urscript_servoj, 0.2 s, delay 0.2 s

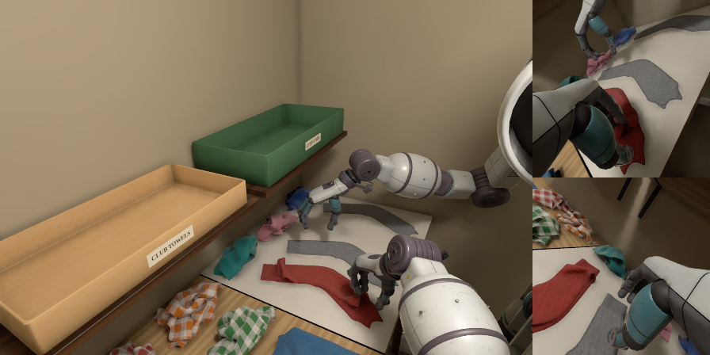R joints 22 30 -35 116 28 -65 11, 570 -49 889, 10 8 -99, 82 55 13, 60, tips 21 18 153, 30 98 155, 5 98 154. L joints -9 44 -33 140 6 -64 30, 315 115 842, 3 -2 -100, -90 43 -4, 44, tips 21 -26 154, 30 -91 155, 6 -90 154. Torso joints 569. Base. Camera 81 824 1518, 57 -71 -41, -79 -61 -5
servoj([0.3886, 0.5257, -0.6058, 2.0302, 0.4879, -1.1349, 0.1971]) # right
rq_move(127) # right
set_thumb([0.021, 0.018, 0.153]) # right
set_index([0.030, 0.098, 0.155]) # right
set_middle([0.005, 0.098, 0.154]) # right
servoj([-0.1656, 0.7672, -0.5808, 2.4431, 0.0973, -1.1089, 0.5249]) # left
rq_move(161) # left
set_thumb([0.021, -0.026, 0.154]) # left
set_index([0.030, -0.091, 0.155]) # left
set_middle([0.006, -0.090, 0.154]) # left
set_torso([0.569])
set_base([0.000, 0.000, 0.0000])

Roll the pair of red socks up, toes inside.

servoj([0.3885, 0.5270, -0.6058, 2.0288, 0.4895, -1.1328, 0.1956]) # right
set_index([0.030, 0.099, 0.155]) # right
servoj([-0.1590, 0.7617, -0.5840, 2.4352, 0.0982, -1.1088, 0.5219]) # left
rq_move(170) # left
set_thumb([0.021, -0.030, 0.153]) # left
set_index([0.030, -0.089, 0.155]) # left
set_middle([0.006, -0.088, 0.154]) # left
